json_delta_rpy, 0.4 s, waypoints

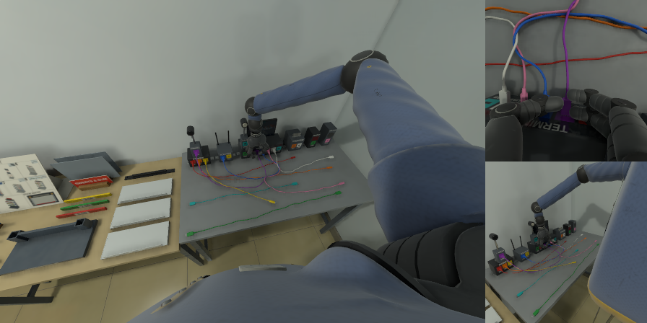R 804 -266 829, -1 -13 -99, -2 99 -13, 7, tips 0 -16 158, 15 11 161, -15 16 160. Base. Head -12 50. Camera 129 -22 1616, 63 -13 -77, -21 -98 0

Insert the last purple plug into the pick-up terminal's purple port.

{"arm": {"position": {"x": 12.0, "y": -0.4, "z": 1.6}, "rotation": {"roll": -0.1, "pitch": 1.1, "yaw": -0.8}, "grip": 0.00, "thumb": {"thumb_x": 0.0, "thumb_y": 20.0, "thumb_z": -14.0}, "index": {"index_x": 0.0, "index_y": -16.3, "index_z": -10.5}, "middle": {"middle_x": 0.0, "middle_y": -19.0, "middle_z": -10.3}}, "base": {"forward": 0.2, "left": 0.0, "turn_left": 0.0}}
